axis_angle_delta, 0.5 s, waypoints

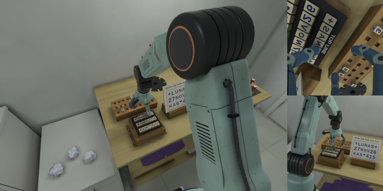R 475 -9 112, 7 0 -100, 100 1 7, 74, tips 0 -45 146, 39 22 147, -39 22 146. Base. Camera 43 178 706, 63 -28 -73, -41 -91 0

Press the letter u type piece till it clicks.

position: 0.0 -1.4 0.7; rotation: -0.06 -1.00 0.07 0.9; gripper: 7.5; thumb: 0.0 0.0 0.1; index: 0.0 0.0 0.0; middle: 0.0 0.0 0.0
base: 0.0 0.0 0.0
